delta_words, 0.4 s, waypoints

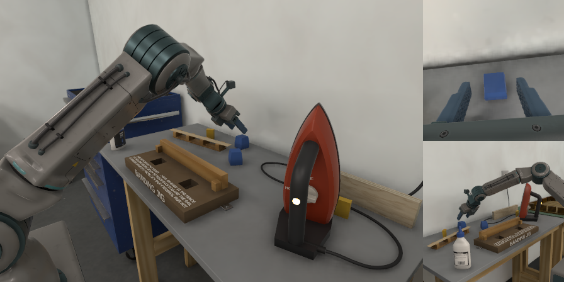R 90 281 900, 57 72 40, 57 0 -82, 60. Base. Camera 364, -1 34 94, 100 2 0

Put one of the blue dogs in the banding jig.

R right 19 down 46 away 12 tipaway 0 B500500500
